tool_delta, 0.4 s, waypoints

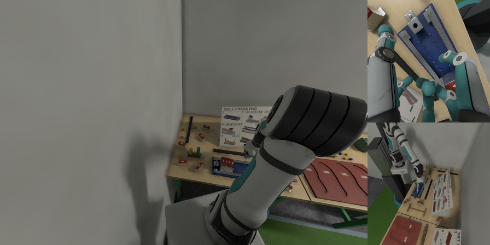R 394 676 391, 3 100 -1, -99 3 15, 80, tips 0 -107 138, 45 -15 147, -9 -13 117, 13 -18 90, -45 -15 147. Base. Camera 1574, 0 69 72, 100 0 0

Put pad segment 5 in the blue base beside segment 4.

R456356511536499500501t500500500i500500500m499498496r500501503l500500500 B500500500
